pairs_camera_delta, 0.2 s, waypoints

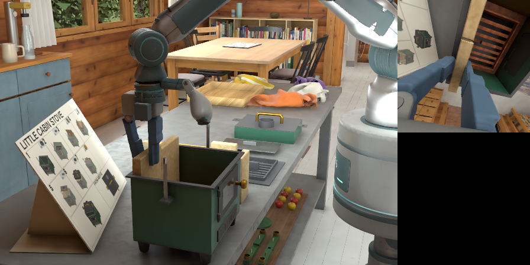R -106 58 1120, 0 96 29, 94 10 -33, 19. Base. Camera 590, 0 -96 -29

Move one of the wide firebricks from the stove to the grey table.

position x=+0 y=-60 z=-18 rotation rx=+0.0 ry=-0.1 rz=+0.2 grip=-19 | base forward=+0 left=+0 turn_left=+0.0
